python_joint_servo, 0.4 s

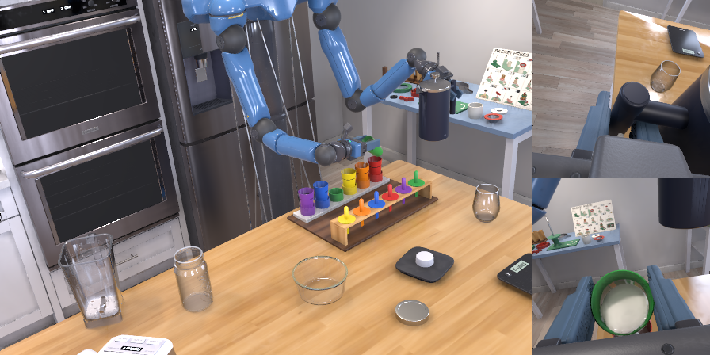R joints -13 15 79 84 -85 94, 484 106 191, -14 98 -11, 99 14 0, 53. L joints 30 13 122 25 -76 -17, 599 409 320, 88 4 -47, 7 -100 5, 24. Torso joints 826. Base. Camera 2049 -1092 1049, -81 39 -44, 48 87 -11
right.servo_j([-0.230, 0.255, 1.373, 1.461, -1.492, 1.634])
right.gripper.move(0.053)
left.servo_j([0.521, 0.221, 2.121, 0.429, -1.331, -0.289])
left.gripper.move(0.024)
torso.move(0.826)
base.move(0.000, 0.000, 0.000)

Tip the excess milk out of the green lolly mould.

right.servo_j([-0.223, 0.254, 1.297, 1.566, -1.488, 1.548])
right.gripper.move(0.044)
left.servo_j([0.528, 0.222, 2.128, 0.447, -1.340, -0.271])
left.gripper.move(0.000)
